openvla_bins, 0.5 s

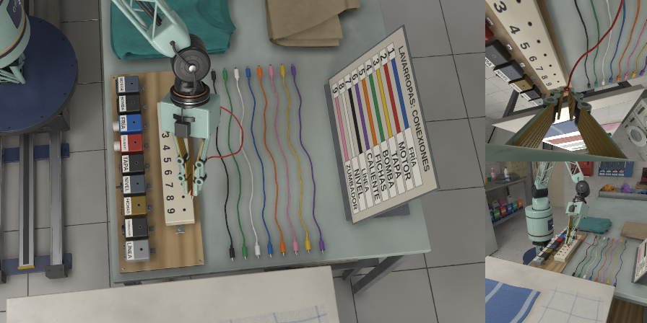R -123 56 1624, -2 83 55, 95 18 -24, 11. Base. Camera 1686, 4 -34 -94

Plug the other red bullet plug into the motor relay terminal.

101 84 131 178 173 151 0 128 128 128
